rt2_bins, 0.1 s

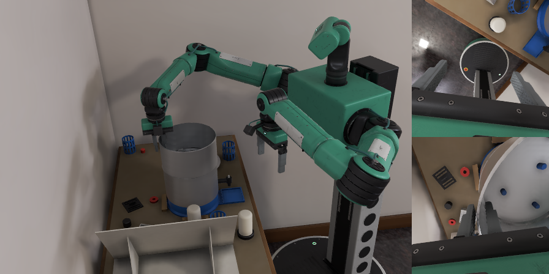R 658 -239 289, 0 0 -100, -96 28 0, 18. L 403 128 360, 1 -1 -100, 0 -100 1, 110. Base. Camera 1042 1126 1150, -33 -79 -51, -90 42 -6

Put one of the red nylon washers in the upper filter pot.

0 128 128 137 128 128 128 214 128 128 128 128 128 128 0 128 128 128
